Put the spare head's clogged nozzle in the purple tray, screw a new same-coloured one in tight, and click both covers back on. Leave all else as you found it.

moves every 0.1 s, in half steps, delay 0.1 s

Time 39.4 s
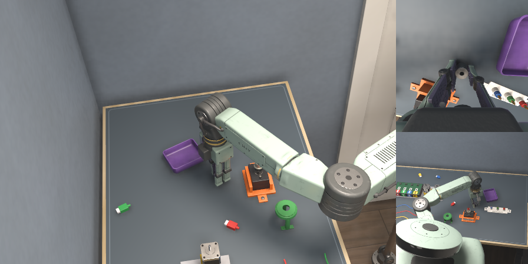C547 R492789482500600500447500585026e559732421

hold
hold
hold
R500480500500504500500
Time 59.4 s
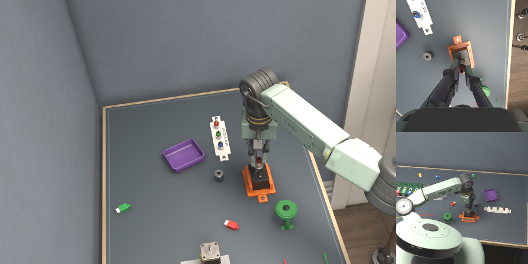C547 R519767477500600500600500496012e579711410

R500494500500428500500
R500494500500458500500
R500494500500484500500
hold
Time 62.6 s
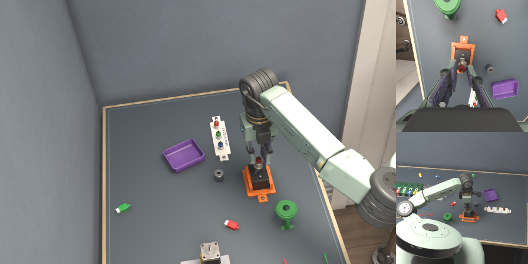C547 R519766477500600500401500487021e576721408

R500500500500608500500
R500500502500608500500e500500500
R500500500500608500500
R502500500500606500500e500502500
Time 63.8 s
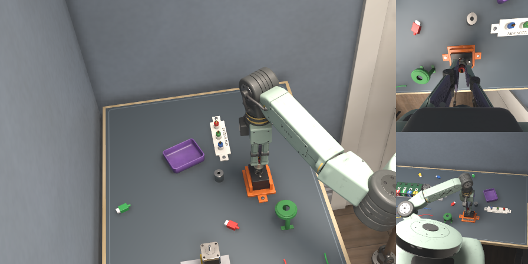C547 R519766477500600500494500600013e575722408

R500500500500404500500e515462503
R500500500500394500500
R500500500500392500500
R500500500500394500500
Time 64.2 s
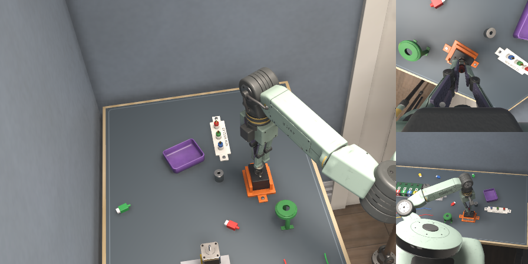C547 R519766477500600500432500574012e578715409

R500500500500392500500e502492502
R500500500500392500500
R500500500500392500500e497510496
R502500500500390500500
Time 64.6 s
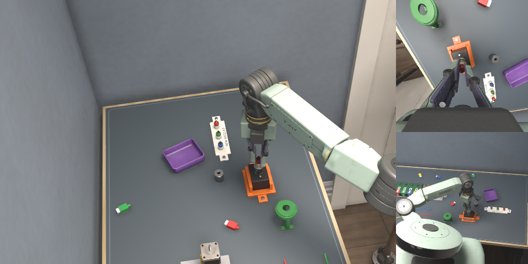C547 R519766477500600500401500516012e579711410

R500500500502394500500e500506498
R502500500500394500500e500504498
R500500500500392500500e500500500
R502500500500392500500e500504498
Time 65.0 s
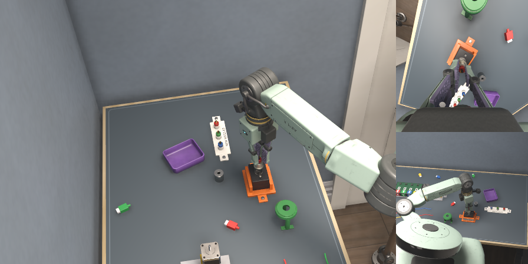C547 R519766477500600500418500442012e579712410

R502500500500394500500
R502498500500392500500e500504498
R502498500500392500500e500500500
R500498500500392500500e498506498
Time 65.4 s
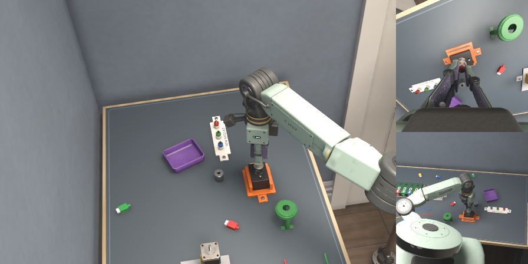C547 R519766477500600500490500400012e579712410

R500498500500394500500e500500500
R500498500500392500500e502496500
R500498500500390500500e500500500
R500496500500392500500
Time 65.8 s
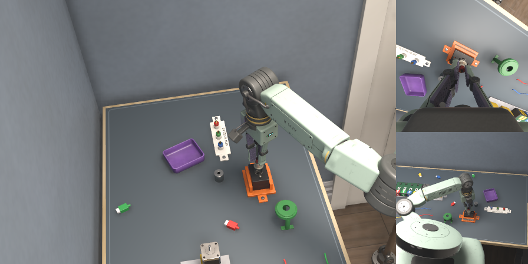C547 R519766477500600500562500422012e579712410

R500496500500390500500e500504498
R500496500500394500500e500500500
R500496500500396500500
R500496500500408500500
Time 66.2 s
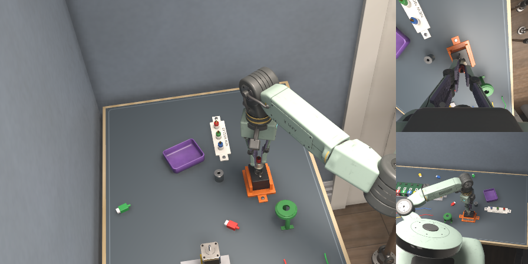C547 R519766477500600500599500487012e579712410

R500496500500428500500
R500496500500460500500e505486503
hold
hold
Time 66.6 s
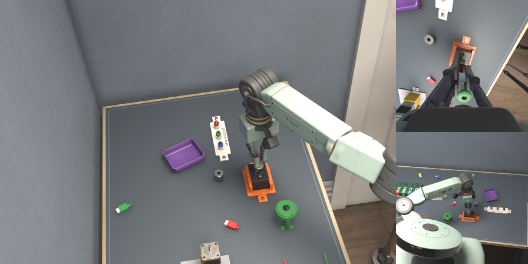C547 R519766477500600500593500537012e581706411

R500496500500500500500
hold
R500500500
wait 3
R500498500500502500510
R500496500500508500509
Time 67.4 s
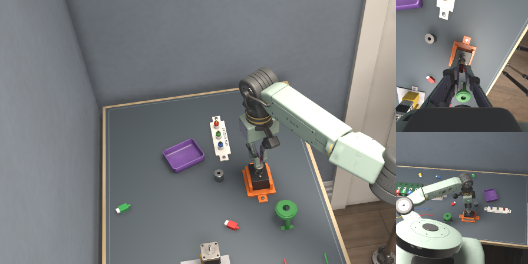C547 R519766477500600500592500538012e581707411

R500496500500530500500
R502498500500556500500
R502500500500584500500
R500500500500604500500
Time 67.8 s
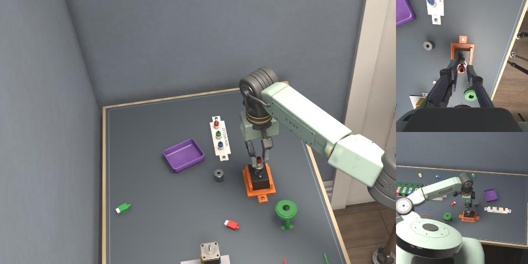C547 R519766477500600500598500518021e580708410

R500502498500614500500e482546493
R500502498500616500500
R500502498500616500500
R500500500500618500500
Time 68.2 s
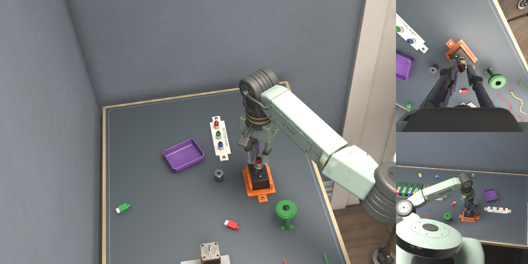C547 R519766477500600501577500436021e578717409

R498500500500618502500e494510501
R498500500500616502500
R500500500498616500500e500494502
R500502500500616500500e500494502
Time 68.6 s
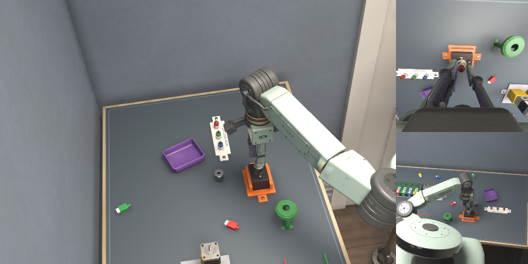C547 R519766477500600501505501400021e576721408

R500500500500618500500
R500500500500616500500e500498500
R500500500500618500500
R500500500500618500500e498504500
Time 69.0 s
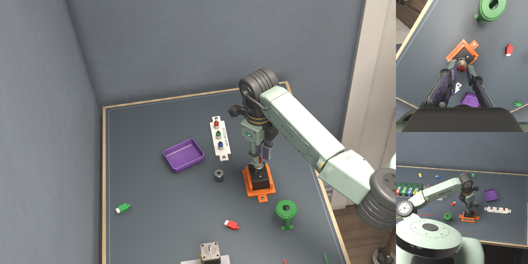C547 R519766477500600500430500429021e576721408

R500500502500618500500e502496500
R498502500500618500500
R500500500500616500500e504492499
R500500500500616500500e502496500
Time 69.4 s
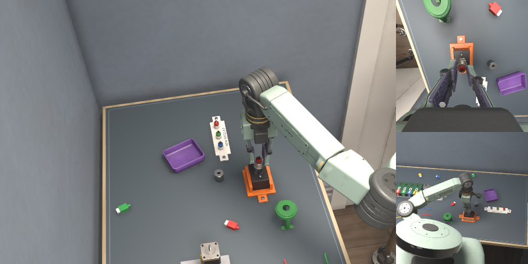C547 R519766477500600500400500504021e575721409

R500500500500618500500e500500500
R500500502500620500500e500500500
R500502500500618500500
R502500500500614500500e500502500
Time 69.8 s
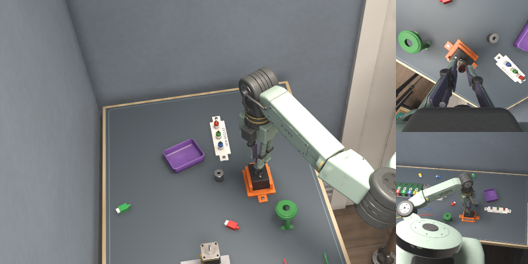C547 R519766477500600500436500577021e576721409

R500500500500596500500e504492499
R500500500500574500479
R500500500500544500500
R500500500500512500500
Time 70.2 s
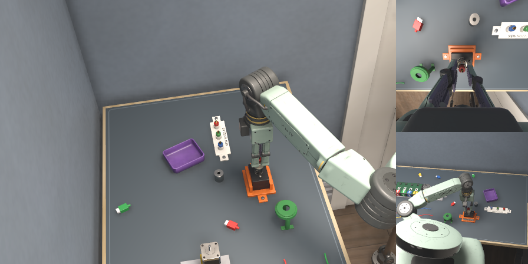C547 R519766477500600500489500599021e576721408

R500500500500476500500
R500500500500446500500
R500500500500418500500
R500500500500402500500e515462503
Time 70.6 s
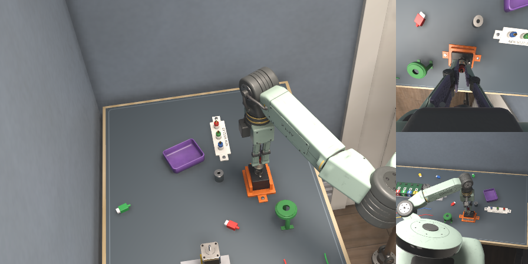C547 R519766477500600500479500598012e576720409

R500500500500394500500
R500500498500394500500
R500500498500392500500e507480503
R500500498500392500500e502494502
